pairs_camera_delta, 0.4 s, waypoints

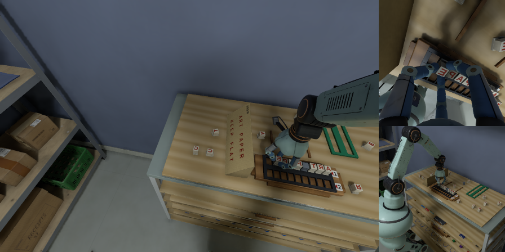R 320 118 629, 0 62 79, 98 15 -12, 18, tips 0 -15 145, 17 8 146, -16 8 146. Base. Camera 1489, 0 -62 -78

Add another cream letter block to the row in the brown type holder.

position x=+0 y=+4 z=+5 grip=-15 thumb thumb_x=+0 thumb_y=+3 thumb_z=-1 index index_x=-12 index_y=-3 index_z=-5 middle middle_x=+13 middle_y=-3 middle_z=-6 | base forward=+0 left=+0 turn_left=+0.0
